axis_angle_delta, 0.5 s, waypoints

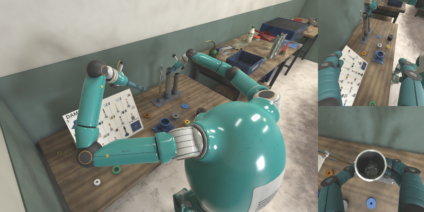R 731 -141 259, 54 30 -79, 48 -87 0, 58, tips 0 -38 145, 12 37 147, -12 37 147. L 418 284 452, 37 -65 -67, -87 -49 0, 126, tips 0 75 145, 12 -74 147, -12 -74 147. Base. Camera -243 507 921, 65 -38 -66, -47 -88 5

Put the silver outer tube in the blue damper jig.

right position: 0.0 0.0 0.8; gripper: 3.7; thumb: 0.0 3.0 -0.8; index: 0.0 -2.4 -0.5; middle: 0.0 -2.3 -0.5
